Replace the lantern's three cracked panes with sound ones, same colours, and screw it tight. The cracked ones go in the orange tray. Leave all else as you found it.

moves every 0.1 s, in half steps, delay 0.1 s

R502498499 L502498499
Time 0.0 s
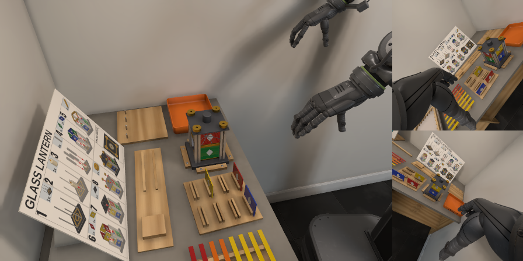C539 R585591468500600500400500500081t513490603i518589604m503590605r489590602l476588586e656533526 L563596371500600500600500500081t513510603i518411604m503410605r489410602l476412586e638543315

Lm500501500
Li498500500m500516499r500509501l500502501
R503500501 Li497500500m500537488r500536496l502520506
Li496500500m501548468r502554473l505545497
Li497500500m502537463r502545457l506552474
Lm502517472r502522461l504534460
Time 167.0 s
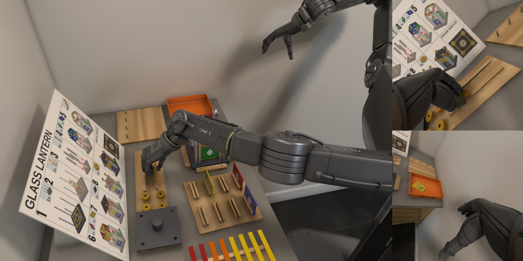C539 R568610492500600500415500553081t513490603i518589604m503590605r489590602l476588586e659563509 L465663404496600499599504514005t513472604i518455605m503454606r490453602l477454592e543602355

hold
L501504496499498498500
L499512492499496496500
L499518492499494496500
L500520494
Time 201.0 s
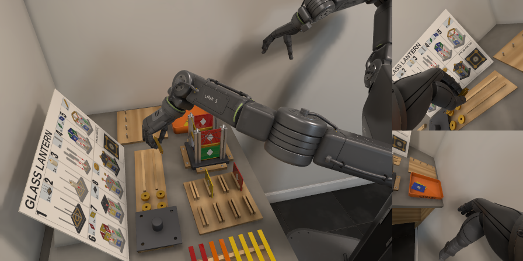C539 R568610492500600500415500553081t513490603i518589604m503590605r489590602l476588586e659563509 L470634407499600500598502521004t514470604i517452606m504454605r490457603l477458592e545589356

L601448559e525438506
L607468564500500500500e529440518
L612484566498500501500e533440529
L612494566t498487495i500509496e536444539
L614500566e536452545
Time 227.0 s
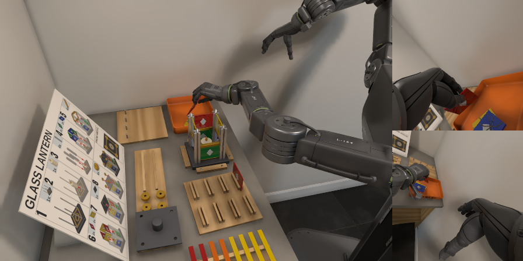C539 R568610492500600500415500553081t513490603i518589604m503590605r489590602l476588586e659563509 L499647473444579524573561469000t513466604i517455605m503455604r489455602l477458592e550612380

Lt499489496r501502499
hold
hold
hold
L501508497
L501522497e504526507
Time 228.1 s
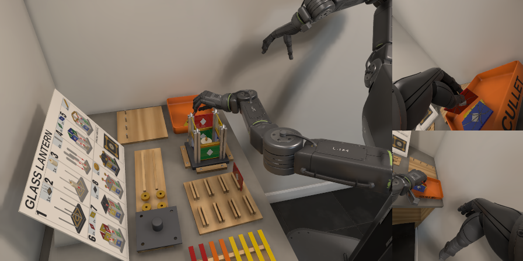C539 R568610492500600499415500553081t513490603i518589604m503590605r489590602l476588586e658563509 L499655473444579525573561469000t513466604i517455605m503455604r490456602l477458592e551623380

Lt500501500i500499500m500499500r500499500l500499500
Lt500501500i500499500m500498500r500498500l500498500
Lt500502500i500498500m500498500r500497500l500497500
Lt500502500i500498500m500497500r500497500l500497500
Lt500506500i500494500m500494500r500493500l499493500
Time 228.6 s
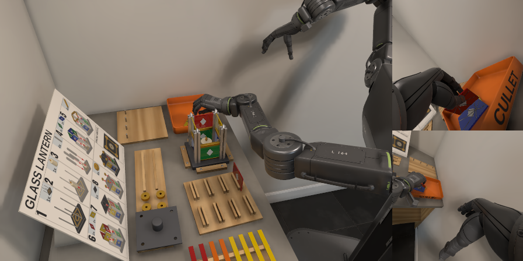C539 R568610492500600500415500553081t513490603i518589604m503590605r489590602l476588586e658563509 L499658473444579525572561469002t513468604i518453605m503453605r490454602l477456592e552626380

Lt500510500i500491500m500490500r500491500l499488500
Li500492500r500491500
Ll500492500
Ll501495500
Li500499500r499498500
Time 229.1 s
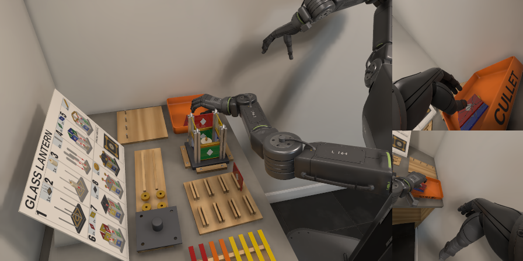C539 R568610492500600500415500553081t513490603i518589604m503590605r489590602l476588586e658563509 L499658473444579525572561469022t513478604i518444605m503443605r490443602l476443592e552626380

hold
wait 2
L501480497499498498500t500498500i500502500m500502500r500503500l500503500
L501458497501494496500i500501500m500499500r500504500l500504500
L502422493501488489500t500494499i500503500m500501500
L506394485501480483500t500497500m500503500
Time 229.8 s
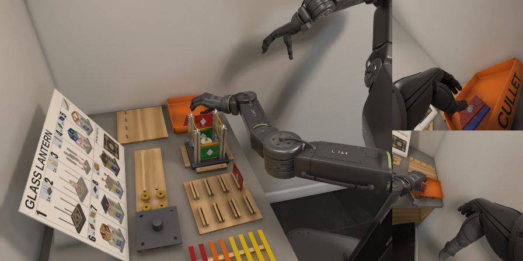C539 R568610492500600500415500553081t513490603i518589604m503590605r489590602l476588586e658563509 L499655473444580524573561470021t513478604i518444605m503443605r489444602l477443592e552625380

L511376469501474479500t500497500m500501500e490420501
Re498502501 L520374451500470475500t500501501m500501501e487394492
L529388429500470473500t500499500i500501500e488352470
L537406408499468471500t500494498i500504499m500502499e500318456
L540434386500468473500t500499500i500501500m500501500e514310441
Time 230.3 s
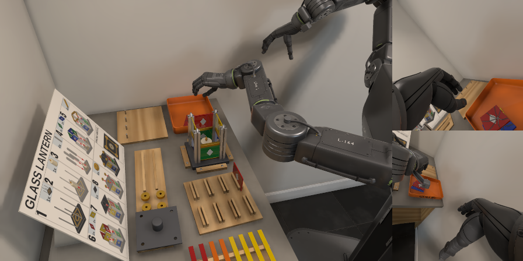C539 R568610492500600499415500553081t513490603i518589604m503590605r489590602l476588586e658563509 L502632466454587516586548484017t513475604i518446605m503444606r489446602l477444592e549606379

L544458370498468473500t499502501m500501500e524334431
L546482363498470473500i500498501e528368424
L546498363498472475500e527398422
L546508365498474475500e531412422
L549514366499474477500e539416426
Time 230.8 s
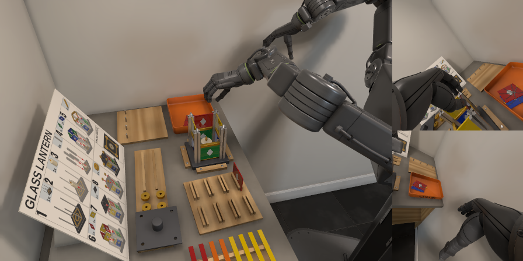C539 R568610492500600499415500553081t513490603i518589604m503590605r489590602l476588586e658563509 L512624440468594507595532504016t512475605i518446605m503446605r489446602l477444592e553573363

L549518366499474477500e549418431
L549524366499474477500e556424440
L545542374498472475500e550438454
L539564386498470473500e526468464
L530590410498470473500e494504483
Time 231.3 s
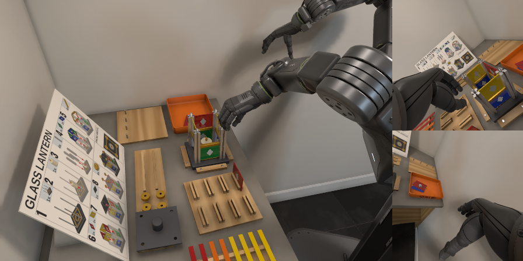C539 R568610492500600499415500553081t513490603i518589604m503590605r489590602l476588586e658564509 L522629413483598503596516521017t512475605i518446606m503446605r489446602l477444592e563556348

L519606437498472475500e470532499
L511596463499478479500e466540511
L506574481499484485500
L503540491
hold
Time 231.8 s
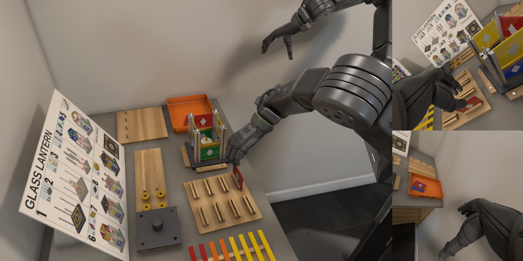C539 R568610492500600500415500553081t513490603i518589604m503590605r489590602l476588586e658563509 L527648400499600501592501539017t512475605i518446606m503446605r489446602l477444592e559560348

hold
L501500497
hold
hold
hold
L501514497
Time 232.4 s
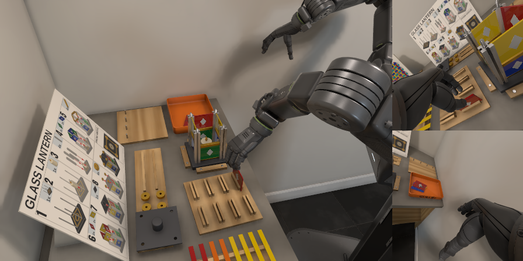C539 R568610492500600500415500553081t513490603i518589604m503590605r489590602l476588586e658563509 L527650400500600500592500540017t512475605i518446606m503446605r489446602l477444592e558561348

L501528497500498500500
L501538497
L501534497
L501522497
L503510497
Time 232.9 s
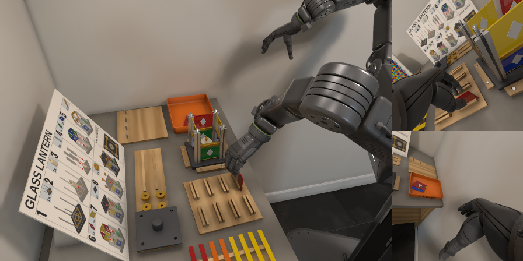C539 R568610492500600500415500553081t513490603i518589604m503590605r489590602l476588586e658563509 L527656400500600500591500541017t512475605i518446606m503446605r489446602l477444592e556564350

hold
hold
hold
Lt500493500i500506500m500505500r500505500l500505500
hold
Lt500493500i500506500m500505500r500505500l500505500
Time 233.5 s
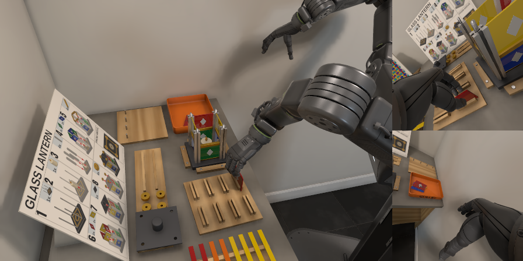C539 R568610492500600500415500553081t513490603i518589604m503590605r489590602l476588586e658563509 L527657400500600500591500541012t512473605i518449606m503448605r489448602l477447592e556565351

Lt500493500i500507500m500506500r500505500l500505500
Lt500494500i500506500m500505500r500505500l500505500
Lt500497499i500506499m500506499r500501500l500505500
Lt501494498m500501499r501501499l500507500
Lt502488496i499505498m500501499r501502499
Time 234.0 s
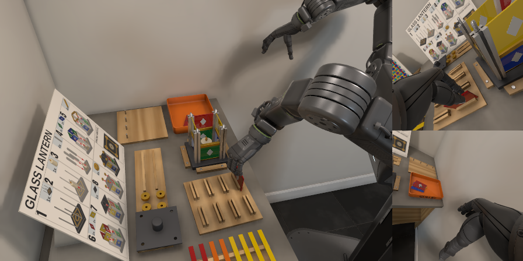C539 R568610492500600500415500553081t513490603i518589604m503590605r489590602l476588586e658563509 L527657400500600500591500541000t512468606i518456606m503454606r489452603l477454592e556565351

Lt502482493i499506497m501502498
Lt502482493i499507497m501504498
Lt502484494i499508497
Lr500503499
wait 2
L501498497500514500500
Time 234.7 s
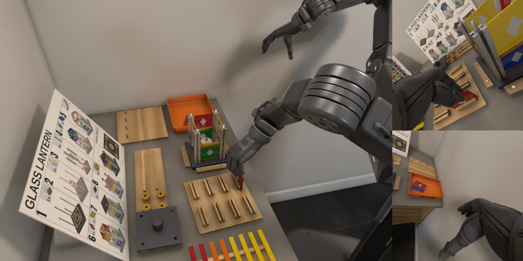C539 R568610492500600500415500553081t513490603i518589604m503590605r489590602l476588586e658563509 L527657400500600500591500541000t512466605i517456606m504453605r489452603l477459592e556565351

L501494497500528500500
L501482497500528500500
L501466497501522502500e515478476
L502442499501528502500e520474458
L501420502501540502500e519482429
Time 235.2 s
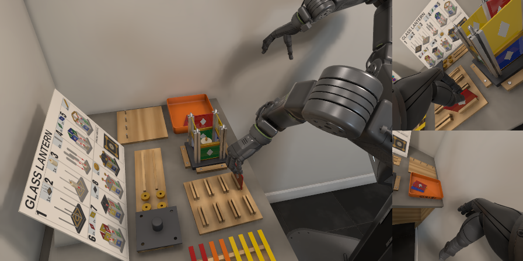C539 R568610492500600500415500553081t513490603i518589604m503590605r489590602l476588586e658563509 L527654399500600500596500527000t512466605i517455606m504454605r489453602l477459592e557563347

L494406508503554501500
L489402510503564501500
L481402519501568502500
L477404526501570502500
L470408537501570502500
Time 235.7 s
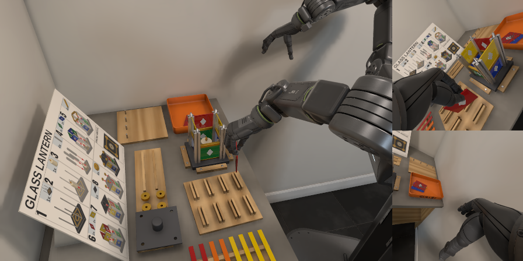C539 R568610491500600500415500553081t513490603i518589604m503590605r489590602l476588586e658563509 L525636402499600501599501489000t513465605i517455606m504454605r489454602l477459592e562560331

L466410543501570502500e500512475
L462414546501570502500e490518489
L462416546503570503500i500510496e481524500
L464426543503570503500
L466442538503570503500
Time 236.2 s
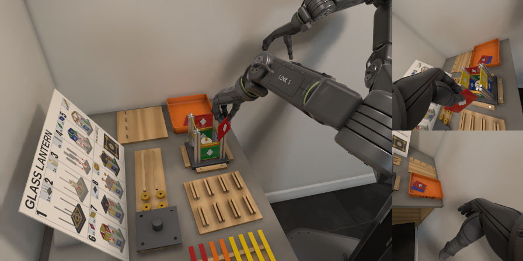C539 R568610492500600500415500553081t513490603i518589604m503590605r489590602l476588586e658564509 L518617411499600502581502441000t513465605i517455606m504454605r489454602l477459592e561563325

L473468532501570504500
L479494526501568504500
L485524518501566502500
L491542511503562501500
L495548504503548501500e473552509
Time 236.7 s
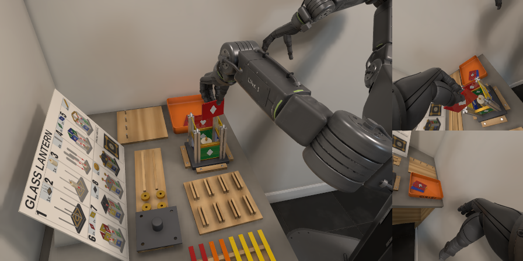C539 R568610492500600500415500553081t513490603i518589604m503590605r489590602l476588586e658564509 L512611419499600503542503409000t513466605i518455606m504454605r489454602l477459592e553574329

L500540500501530502500e484534503
L501524497501514502500
L504510499
hold
hold
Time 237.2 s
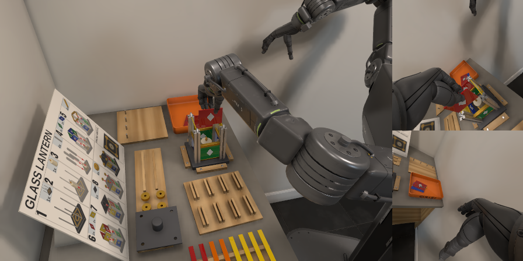C539 R568610492500600500415500553081t513490603i518589604m503590605r489590602l476588586e659563509 L511618419499600504520504402000t513466605i518455606m504454605r489454602l477459592e549582329

hold
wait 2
L501506497500496500500
L501516497502494499500
L501522497501490497500
L501522497501490497500
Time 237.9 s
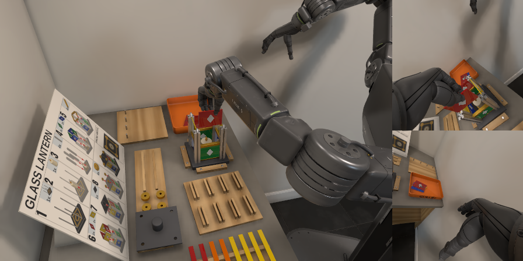C539 R568610492500600500415500553081t513490603i518589604m503590605r489590602l476588586e658563509 L511620420499600505522505403000t513466605i518455606m504454605r489454602l477459592e549582329

hold
hold
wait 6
Lt500486494
L501502497
L501506497
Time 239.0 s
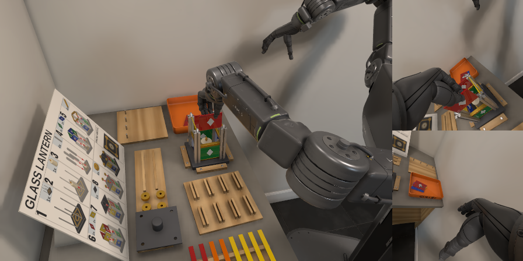C539 R568610492500600500415500553081t513490603i518589604m503590605r489590602l476588586e658563510 L511622419500600505526505403000t513466605i518455606m504454605r489454602l477459592e549583328

L503510497
L503510497
L501508497
hold
L501502497
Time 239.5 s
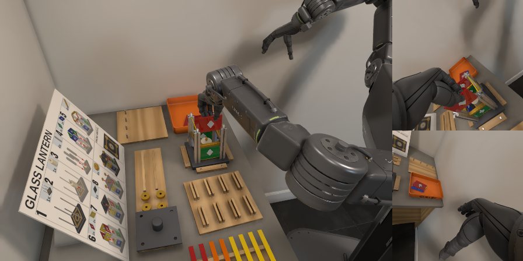C539 R568610492500600500415500553081t513490603i518589604m503590605r489590602l476588586e658563510 L511624419500600505526504403000t512466605i518455606m504454605r489454602l477459592e549583328

hold
hold
hold
L502514499496502501500
L502532499494504500500
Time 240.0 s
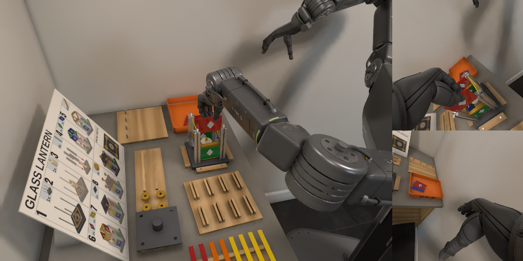C539 R568610492500600500415500553081t513490603i518589604m503590605r489590602l476588586e658563509 L511625419500600505526504403000t512466605i518455606m504454605r489454602l477459592e549584328

L502552499492504501500e494512513
L502560499494504500500
L502552499
L504538499t500489497i499507498m500502499
Lt500496499i500502499m500501500
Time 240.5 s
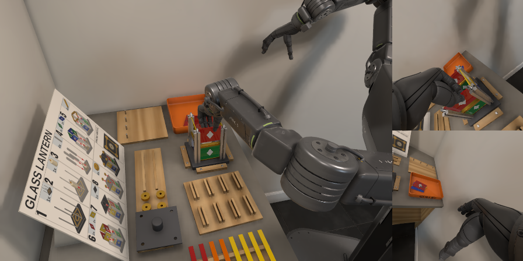C539 R568610492500600500415500553081t513490603i518589604m503590605r489590602l476588586e659564509 L511635419500600500523500403000t513466605i518455606m504454605r489454602l477459592e547586330

Lt500501500i500500499m500499500r500499500l500499500
L501500497i500499500m500499500r500498500l500498500
Lt500502500i500498500m500498500r500497500l500497500
Lt500502500i500498500m500497500r500497500l500497500
Lt500506500i500494500m500494500r500494500l499493500
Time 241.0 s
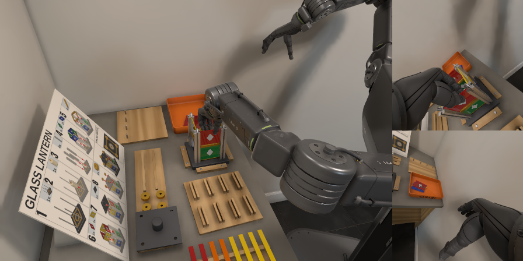C539 R568610492500600500415500553081t513490603i518589604m503590605r489590602l476588586e659563509 L511637419500600500523500403003t513468605i518453606m504452605r489452602l477457592e547588330

Lt500507500i500493500m500494500r500494500l500490500
Lm500496500r500496500
Li500498499l500493500
hold
hold
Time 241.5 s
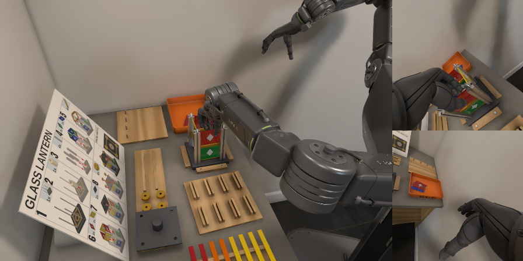C539 R568610492500600500415500553081t513490603i518589604m503590605r489590602l476588586e659563509 L511637419500600500523500403016t512475605i518447606m504446605r489446602l477446592e547588330

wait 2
L501484497
L501464497500498500500t500501499i500498500m500498500r500499500l500498500
L501432496500488500500t500507499i500492500m500493500r500493500l500492500
L499412492500476500500t500511500i500489500m500489500r500489500l500489500e519446500
L492410482500460500500
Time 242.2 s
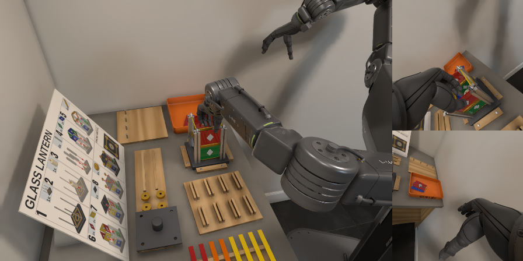C539 R568610492500600500415500553081t513490603i518589604m503590605r489590602l476588586e659564509 L511632419500600500525500403020t513476604i518444605m504444605r489444602l477442592e548585330

L483428468500448500500
L469464445500440500500t500502500
L456498424501438502500e527468466
L447528408501436502500
L442546401500438500500
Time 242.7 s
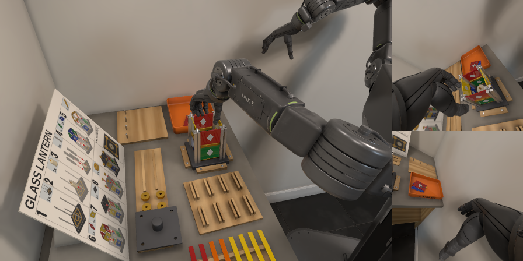C539 R568610492500600499415500553081t513490603i518589604m503590605r489590602l476588586e658563509 L506620411500600500558500419038t512486605i518435605m504435605r489435602l477433592e554574325

L441556397500438500500
L439560398500440500500
L439562398498438501500e499526471
L439562396498438501500e493540471
L439562396498438501500e491546473
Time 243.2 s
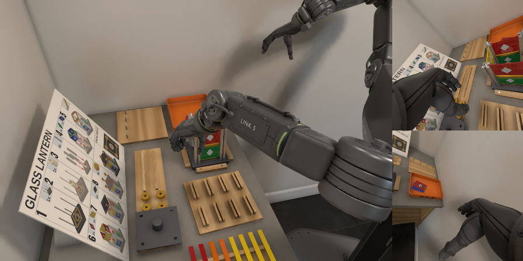C539 R568610492500600500415500553081t513490603i518589604m503590605r489590602l476588586e659564509 L493631390500600501588500453038t512486605i518435605m504435605r489435602l477433592e556576317

L439562396498440501500e489546480
L439562396498440501500e487552485
L441562397498440501500
L446558404498442501500
L452552419499448503500
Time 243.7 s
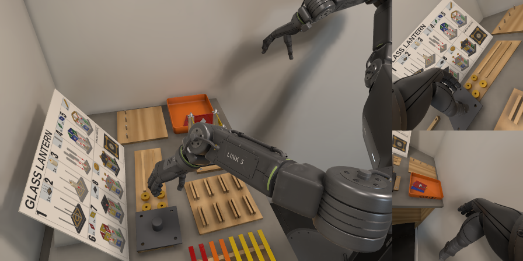C539 R568610491500600500415500553081t513490603i518589604m503590605r489590602l476588586e659563509 L479645368501600501600499497038t512486605i518435605m504435605r489435602l477433592e554586313

L467546444499460503500
L482542466498470501500e488534508
L493528485e490526508
L498512494500492500500e493518504
hold
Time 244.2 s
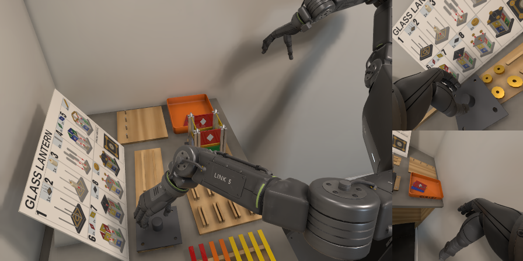C539 R568610491500600500415500553081t513490603i518589604m503590605r489590602l476588586e659564509 L472654356500600500597500525038t512486605i518435605m504435605r489435602l477433592e551592314

hold
hold
hold
L502500499
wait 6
L503498501
hold
hold
L502502499500502500500
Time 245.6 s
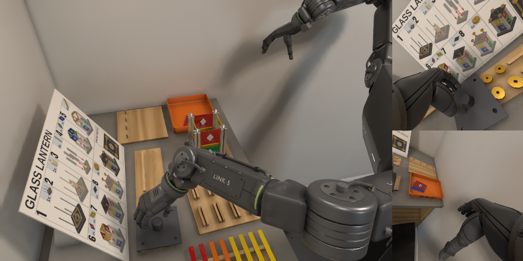C539 R568610491500600500415500553081t513490603i518589604m503590605r489590602l476588586e659563509 L472655356500600500596500526038t512486605i518435605m504435605r489435602l477433592e551593314

L504508499500506500500
L503520497500508500500
L504530499500510500500
L502530499
L502524499
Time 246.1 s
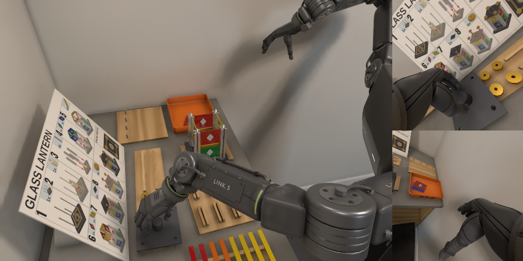C539 R568610491500600500415500553081t513490603i518589604m503590605r489590602l476588586e659563509 L472659356500600500598500522038t512486605i518435605m504435605r489435602l477433592e551594313

L502514499
hold
hold
hold
Lt500494500i500505500m500505500r500505500l500505500
hold
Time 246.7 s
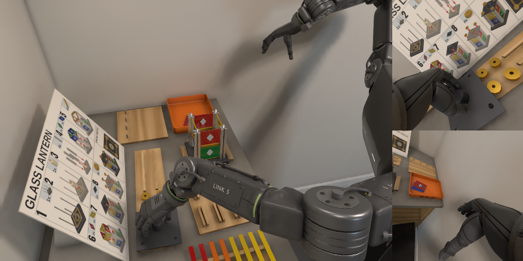C539 R568610491500600500415500553081t513490603i518589604m503590605r489590602l476588586e659563509 L472661356500600500598500521038t512486605i518436605m504435605r489435602l477433592e551596313

Lt500494500m500505500r500505500l500505500
L502500499t500495500i500505500m500505500r500505500l500505500
Lt500495500m500505500r500505500l500505500
Lt500501500i500505500m500505500r500505500l500505500
Lt500499500i500501500m500501500r500505500l500505500
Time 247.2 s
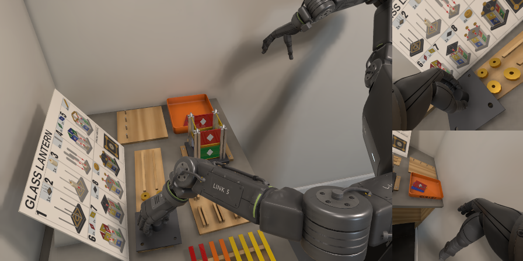C539 R568610491500600500415500553081t513490603i518589604m503590605r489590602l476588586e659563509 L472661356500600500598500521023t513479605i518443605m504443606r489443602l477442592e551596313

Lt501493498i500502499m500502499r500504500
Lt501485496i499504499m500502499
Lt502481494i499507498m500504498
L502498499t501484495i499508498m500505498
Li500509498m500506498r500501500l500501500
